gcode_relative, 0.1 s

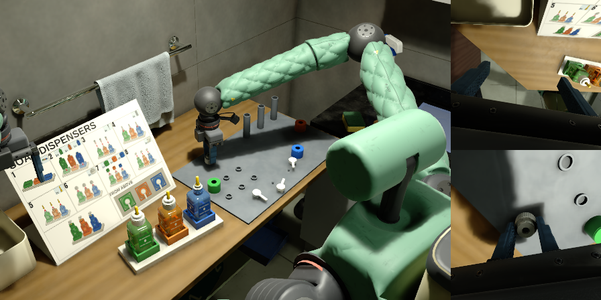R 732 -45 861, 0 0 -100, -98 19 0, 33. L 598 557 1137, 0 0 -100, 0 -100 0, 110. Camera -268 643 1776, 64 -48 -59, -61 -80 -1

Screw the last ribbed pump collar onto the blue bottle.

T1 G91 G1 X-8.7 Y7.4 Z16.2 A0.0 B0.0 C6.1 S27.3
